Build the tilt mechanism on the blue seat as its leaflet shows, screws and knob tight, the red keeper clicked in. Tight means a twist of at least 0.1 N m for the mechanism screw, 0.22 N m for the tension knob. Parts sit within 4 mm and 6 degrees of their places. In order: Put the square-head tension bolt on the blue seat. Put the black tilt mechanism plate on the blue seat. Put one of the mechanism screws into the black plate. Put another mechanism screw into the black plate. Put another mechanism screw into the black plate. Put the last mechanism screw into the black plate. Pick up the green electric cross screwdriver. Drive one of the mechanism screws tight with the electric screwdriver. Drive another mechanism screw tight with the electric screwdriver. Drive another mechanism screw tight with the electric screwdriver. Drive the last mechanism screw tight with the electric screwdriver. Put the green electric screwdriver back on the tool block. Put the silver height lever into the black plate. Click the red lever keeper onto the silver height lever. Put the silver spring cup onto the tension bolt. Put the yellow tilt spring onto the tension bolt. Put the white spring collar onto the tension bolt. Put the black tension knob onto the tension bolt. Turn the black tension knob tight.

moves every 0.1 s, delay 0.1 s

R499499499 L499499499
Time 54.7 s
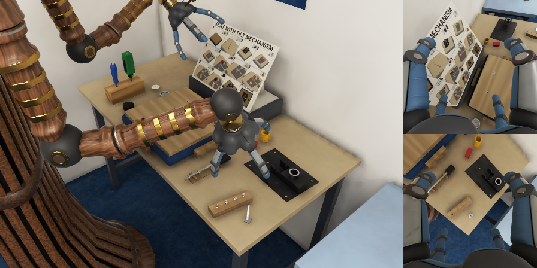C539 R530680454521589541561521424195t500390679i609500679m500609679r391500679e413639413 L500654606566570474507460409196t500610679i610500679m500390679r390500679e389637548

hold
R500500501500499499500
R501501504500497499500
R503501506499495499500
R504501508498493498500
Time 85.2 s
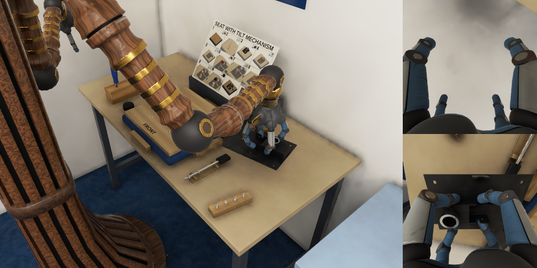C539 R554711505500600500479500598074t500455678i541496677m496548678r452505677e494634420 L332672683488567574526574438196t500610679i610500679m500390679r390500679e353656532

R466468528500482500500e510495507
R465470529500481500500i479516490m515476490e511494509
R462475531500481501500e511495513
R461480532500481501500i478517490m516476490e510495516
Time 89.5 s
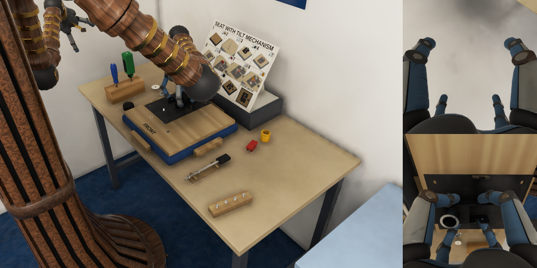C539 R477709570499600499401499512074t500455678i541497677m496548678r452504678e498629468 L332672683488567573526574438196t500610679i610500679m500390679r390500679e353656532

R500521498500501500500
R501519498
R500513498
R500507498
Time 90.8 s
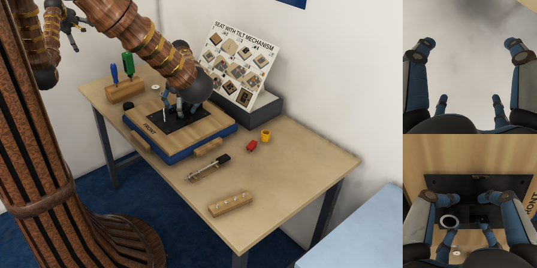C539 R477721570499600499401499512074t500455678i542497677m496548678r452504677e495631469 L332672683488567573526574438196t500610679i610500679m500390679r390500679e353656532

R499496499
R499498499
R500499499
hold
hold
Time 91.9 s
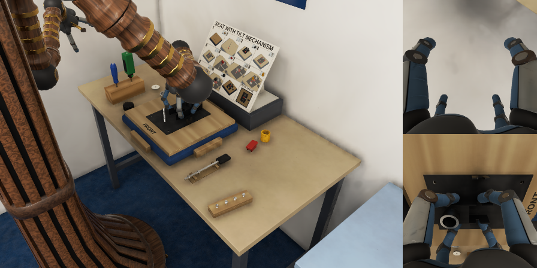C539 R477722570499600499401499512079t500452678i544496677m495551678r450506678e494631469 L332672683488567573526574438196t500610679i610500679m500390679r390500679e353656532

Rt500492500i512503501m503507500r492496500
Rt500491500i513504501m504508500r491495501
Rt500494500i510503501m504506500r492495501
Rm502501501r498498501
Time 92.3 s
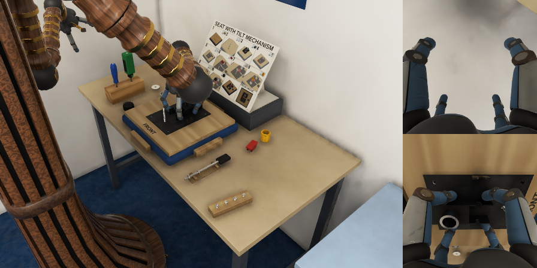C539 R477722570499600499401499512096t500443678i555499678m499559678r441501679e494631469 L332672683488567573526574438196t500610679i610500679m500390679r390500679e353656532

Rm501498500r502499500
Rm500498500
Rr502500500
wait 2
R500492499e505496501
R500484499
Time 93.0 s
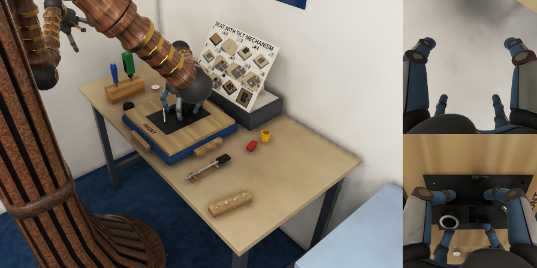C539 R477721570499600499401499512095t500443678i557500679m500557679r443500679e495631469 L332672683488567573526574438196t500610679i610500679m500390679r390500679e353656532

R500481498
R499484498
R499490499
hold
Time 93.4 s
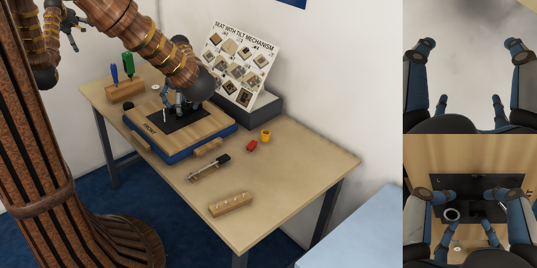C539 R477714570499600499401499512094t500443678i557500679m500557679r443500679e497629469 L332672683488567573526574438196t500610679i610500679m500390679r390500679e353656532

hold
hold
Rt500497502i505500502m500502501r495500501
Rt500485504i523500503m500515503r479500503
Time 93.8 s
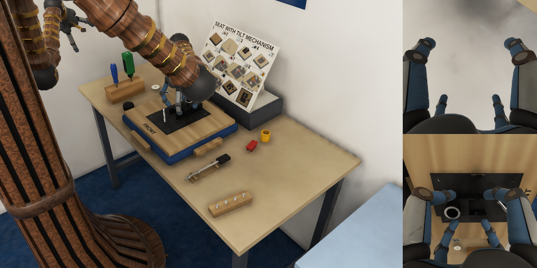C539 R477714570499600499401499512096t500442679i558500679m500558679r442500679e497629469 L332672683488567573526574438196t500610679i610500679m500390679r390500679e353656532

Rt500466504i555500498m500534504r448500500
Rt500457500i572500485m500544500r432500488
Rt500466497i558500480m500537497r443500482
Rt500480496m500521496r467500484
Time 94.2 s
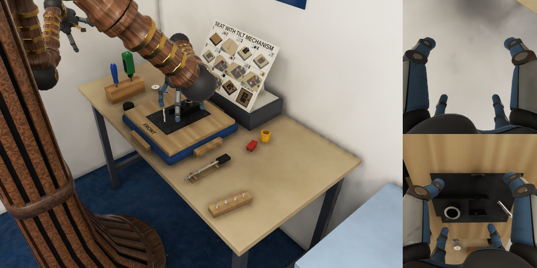C539 R477714570499600499401499512183t500398681i628500670m500601681r375500673e497629469 L332672683488567573526574438196t500610679i610500679m500390679r390500679e353656532

Ri515500489r484500489
Ri509500494r488500490
Ri506500496
Ri504500497
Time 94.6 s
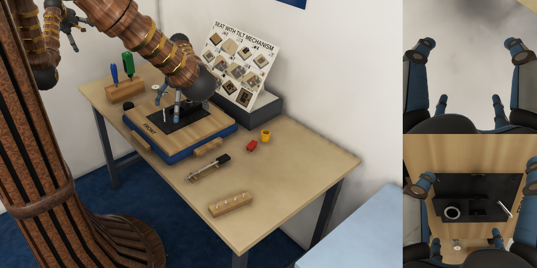C539 R477714570499600499401499512195t500390679i645500659m500609679r356500659e497629469 L332672683488567573526574438196t500610679i610500679m500390679r390500679e353656532

R498499492t500508500m500495500
R495499481t500513500m500489500
R491500468t500511500m500489500
R488500457t500508499m500490499
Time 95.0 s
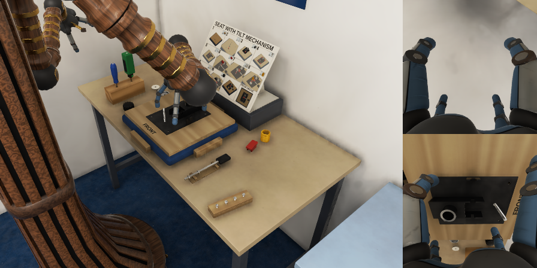C539 R475714563499600499401499512178t500402679i646500657m500599680r354500657e496632461 L332672683488567573526574438196t500610679i610500679m500390679r390500679e353656532

R487499452t500506499m500490499e498509458
R487500451t500505500m500490500e500505458
R490500451t500506500m500488500
R492500450499500500500t500507500m500488500
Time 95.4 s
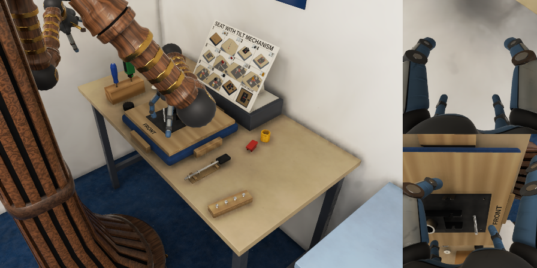C539 R470714542499600501401499512158t500409679i646500657m500586679r354500657e496635441 L332672683488567573526574438196t500610679i610500679m500390679r390500679e353656532

R499500450499502500500t500508500m500489500
R508500450499504500500t500508500m500488500
R517500452499506500500t500508500m500488500
R525501456498509501500t500508500m500488500
